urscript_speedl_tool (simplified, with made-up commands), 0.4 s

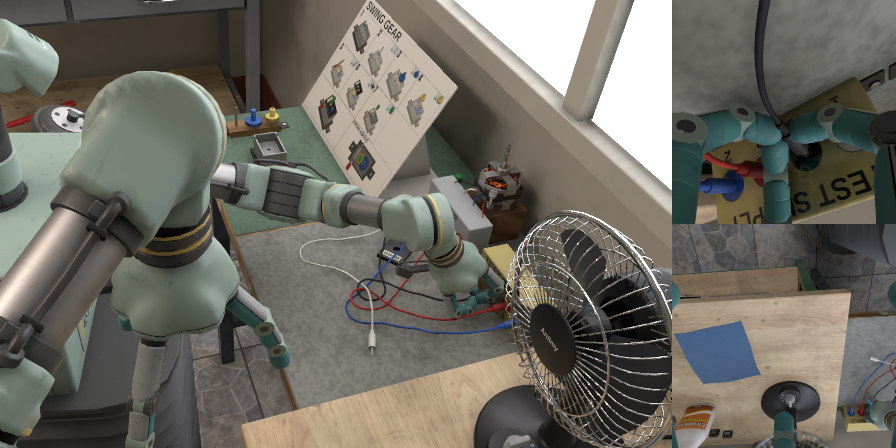R -96 484 368, -1 100 0, 24 0 97, 142, tips 0 -82 147, 71 41 147, -71 41 147. L 302 851 827, 53 83 17, -30 -1 96, 5, tips 0 13 133, 9 -5 133, -1 -8 132. Camera 881, 4 65 76, 100 -7 0

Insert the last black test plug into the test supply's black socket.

right: speedl(in_tool([0.000, 0.000, 0.000, 0.00, 0.00, 0.00]), a=5)
right: rq_move(0)
right: set_thumb([0.000, 0.000, 0.000])
right: set_index([0.000, 0.000, 0.000])
right: set_middle([0.000, 0.000, 0.000])
left: speedl(in_tool([-0.019, 0.002, 0.005, -0.11, -0.14, -0.15]), a=5)
left: rq_move(214)
left: set_thumb([0.000, -0.003, -0.003])
left: set_index([-0.001, 0.000, -0.003])
left: set_middle([0.000, 0.000, 0.000])
